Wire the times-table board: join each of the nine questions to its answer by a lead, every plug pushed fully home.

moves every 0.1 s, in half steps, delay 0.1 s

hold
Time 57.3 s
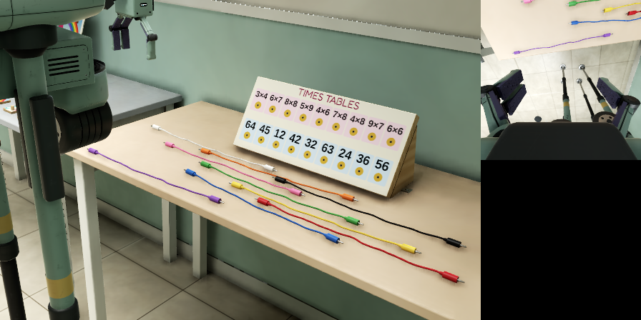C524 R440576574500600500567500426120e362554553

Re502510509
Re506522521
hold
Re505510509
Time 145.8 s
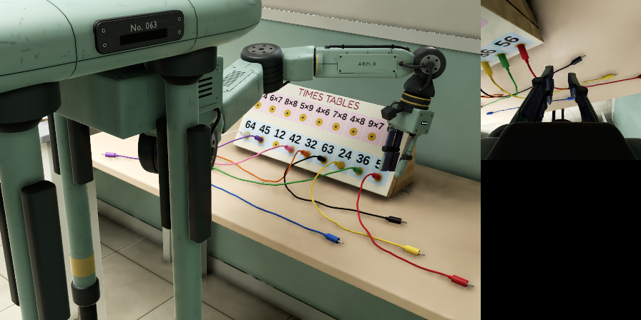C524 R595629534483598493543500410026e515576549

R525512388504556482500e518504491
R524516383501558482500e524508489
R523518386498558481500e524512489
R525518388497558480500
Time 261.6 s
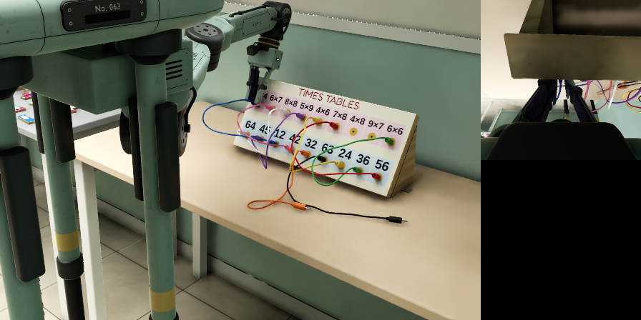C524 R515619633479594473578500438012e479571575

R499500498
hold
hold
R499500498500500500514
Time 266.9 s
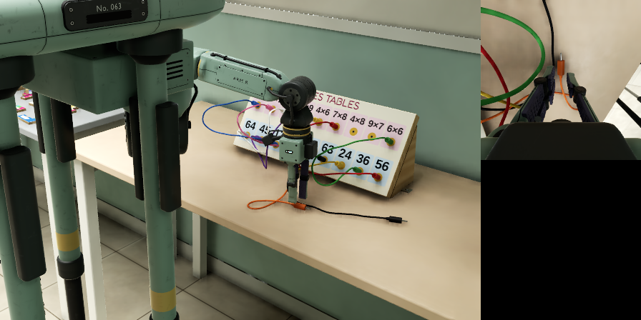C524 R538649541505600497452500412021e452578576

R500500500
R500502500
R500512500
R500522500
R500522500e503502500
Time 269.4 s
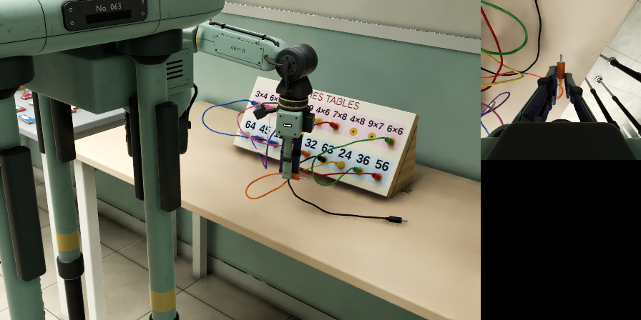C524 R531625528498600501474501403013e453562573

R535402542500446523500
R558428569500446523500
R573462588499446521500
R581484599499446521500e581490491
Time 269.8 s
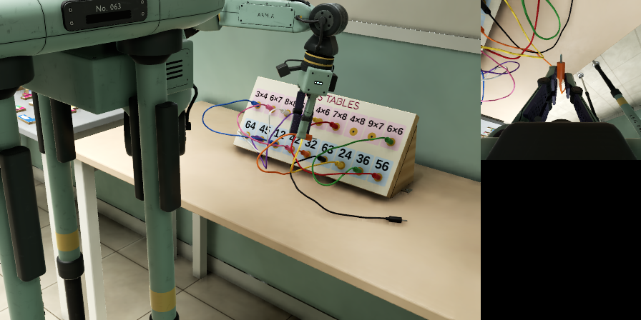C524 R540606539482598497513499401013e464552570

R584498599495446519500e587504491
R584502599493446518500e594516491
R581508599493446518500e599524487
R579516596492448516500e602532482
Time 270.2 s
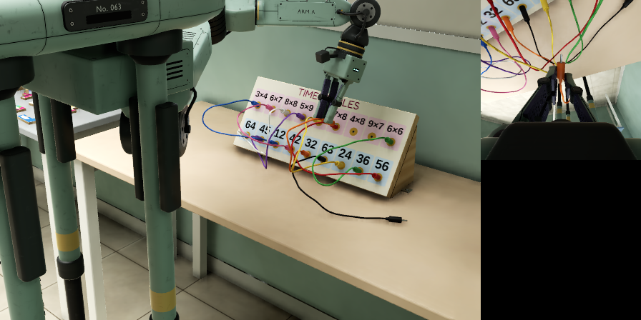C524 R557605559471594482551499414013e482553568

R568536582493454513500e593546484
R556552566493460510500e582556485
R541550549496474505500
R528536536
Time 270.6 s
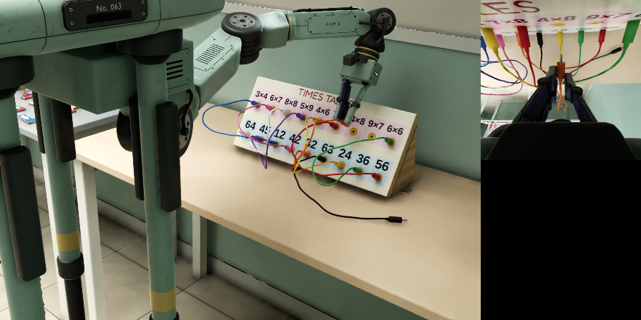C524 R571613575470589466575500434013e503563565

R516520521
hold
R500502503500500500500
hold
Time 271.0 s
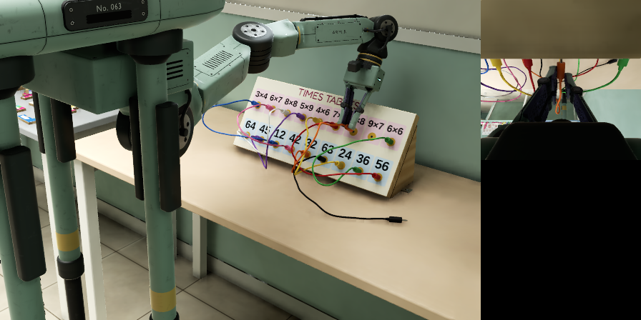C524 R574616578471589466577500436013e509568563

R500500500
hold
R504502505500498500500
R506504511
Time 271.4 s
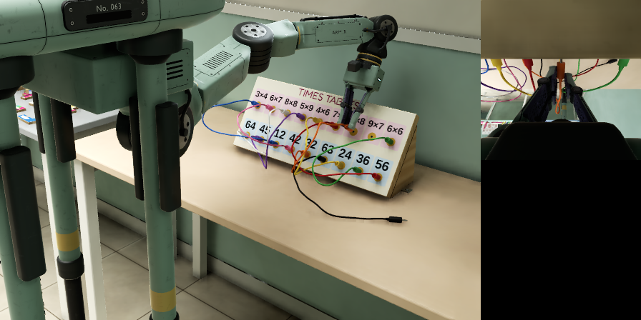C524 R574616578471589465577500436013e509568563

R506506511
R506506508
R505506506
R506506508
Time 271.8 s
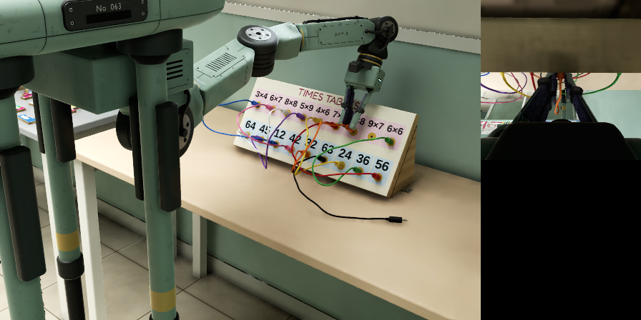C524 R575617580471589464577500436013e512569561

Re508496494
hold
hold
R507508510
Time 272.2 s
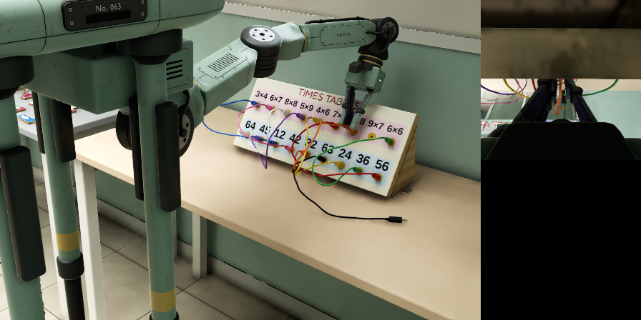C524 R575618581471589464577500436013e513569560

R513512517e531504478
R515514516e536502475
R516514518504498499500e529502478
R512514516
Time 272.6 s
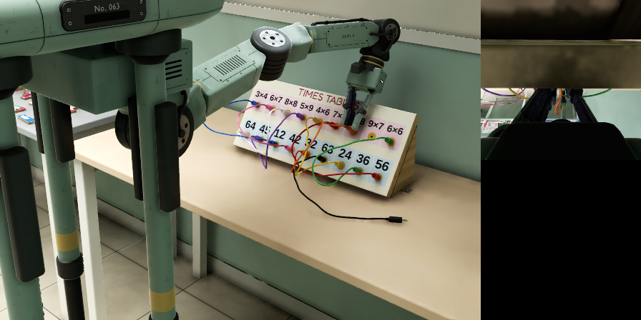C524 R577619582470588464577500437013e518570557

R506508508503500498500
R502504503
R498500497
hold
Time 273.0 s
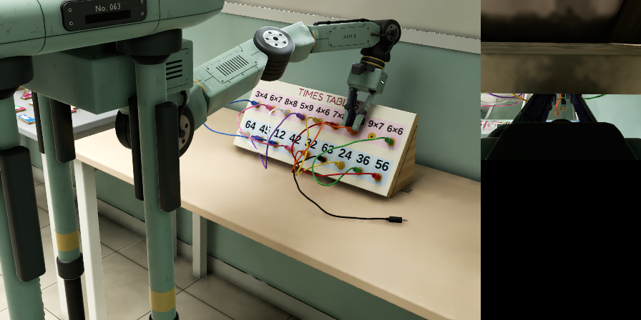C524 R577619583471589465577500437012e519570556

R498498497
hold
hold
R498498497498500501514
hold
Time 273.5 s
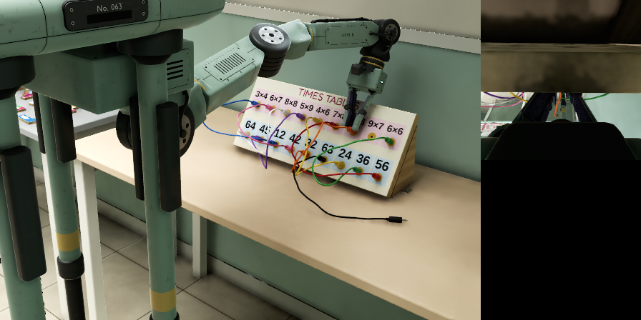C524 R577619583472590466577500437012e517568557

hold
hold
hold
hold
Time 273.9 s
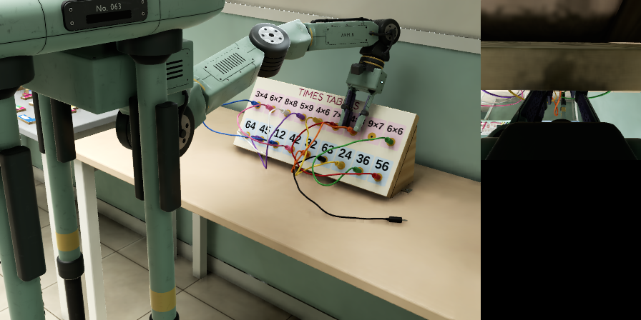C524 R577619583471589465577500437026e517568557

R502484499502502499500
R505456496503508498500
R511442479507518492500e490448487
R517450444513528487500
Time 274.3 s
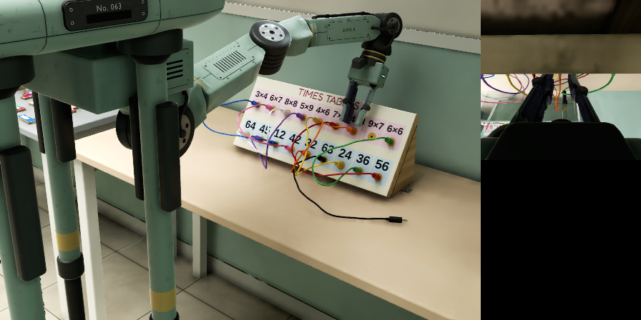C524 R578613582471590468575500434026e517566557

R519466417516534485500
R525482398515542481500e451446505
R527496388513544477500e459480516
R530500381512546476500e470504520
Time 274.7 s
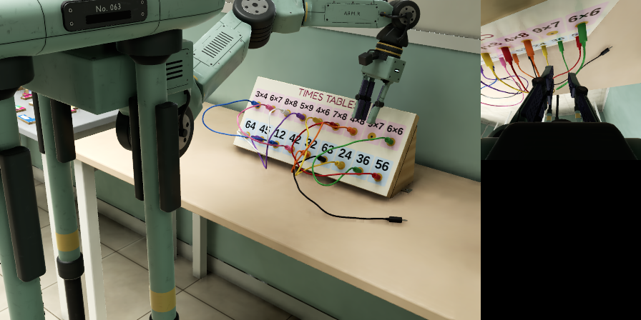C524 R582608563477596486554501416026e509551556

R529504380510546474500e483520521
R528522385508546474500e494536522
R526544396505546474500e500548523
R521576419504546472500
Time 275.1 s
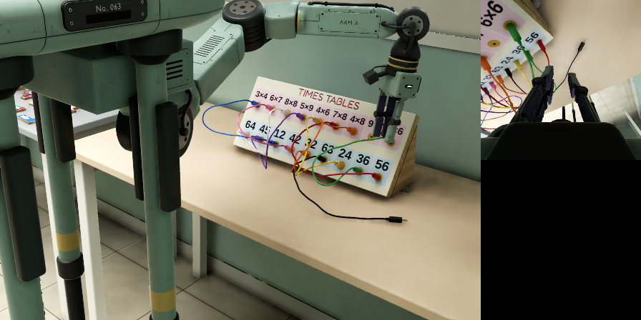C524 R588611538493600499522501402026e505555560

R516598442501544472500
R510604464498540474500e477562533
R505594481496536478500e475556530
R503572490496528485500
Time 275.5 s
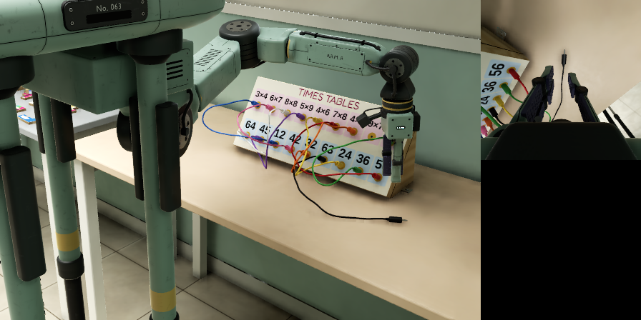C524 R591630527512599500491501400026e503567566

R501550494497518490500
R500526497498508494500
hold
hold
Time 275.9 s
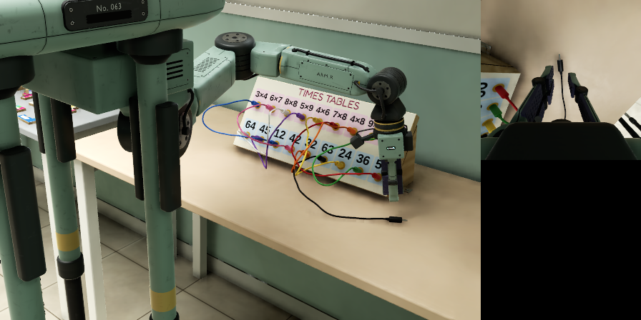C524 R592639526519598496480500402026e500574569

hold
hold
R500522500500494500500
R500544500500490500500
R499560498500488500500e506520501
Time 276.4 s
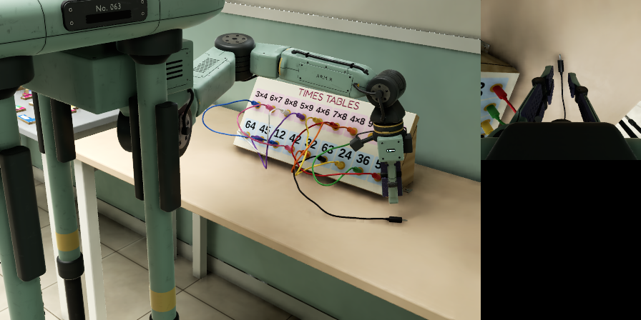C524 R592642526519598496482500402026e500575569

R497562500500488500500
R498550501
R500536500
R500518500
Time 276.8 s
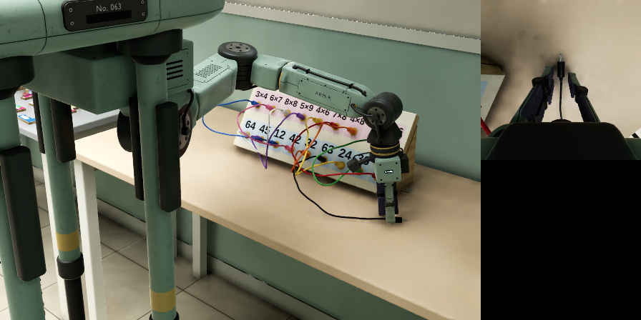C524 R591653526519598498488500401026e501580570

hold
hold
R500506500500500500474
hold
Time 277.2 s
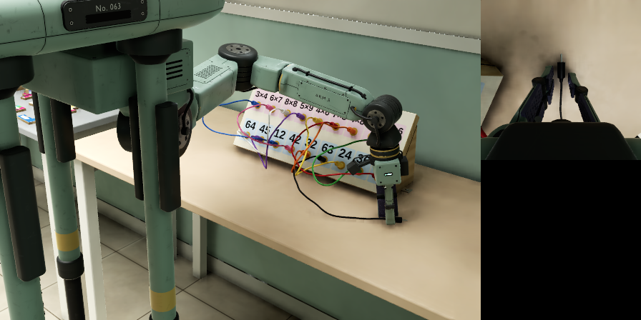C524 R591654526519598498488500401026e501581570

hold
hold
hold
hold
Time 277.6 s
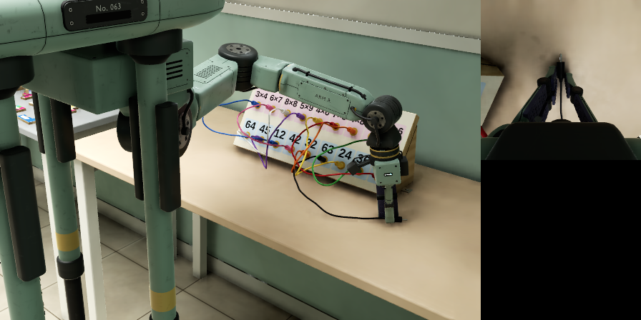C524 R591654526519598499489501401014e501581570

hold
hold
R499490498
R498462497
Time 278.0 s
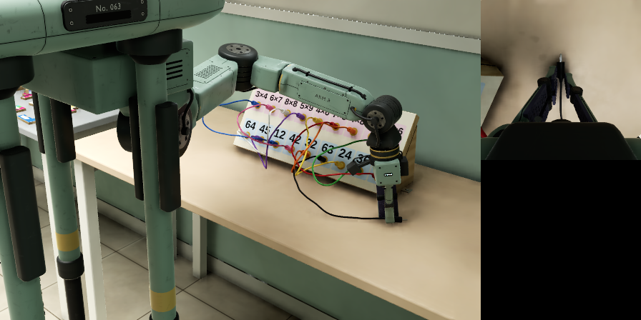C524 R591654526519598498488501401013e501581570

R487430490501492504500e496454495
R466412476500478513500e501434489
R449406466501468517500e499430486
R439410464499466518500e495436486
